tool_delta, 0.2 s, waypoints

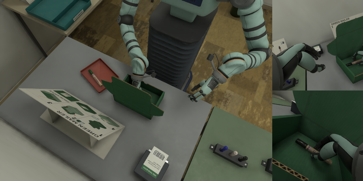R 4 965 437, 18 94 -29, -53 -15 -83, 14, tips 14 26 105, 17 52 106, 3 52 105. L 239 756 374, -52 85 9, 41 15 90, 27, tips 12 -19 104, 18 -59 105, 3 -59 105. Base. Camera 983, -1 89 46, 100 1 0

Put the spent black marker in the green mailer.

R500500500500500500504t500498500i500503500m500502500 L500500500500500500501t500500500i500500500m500500500
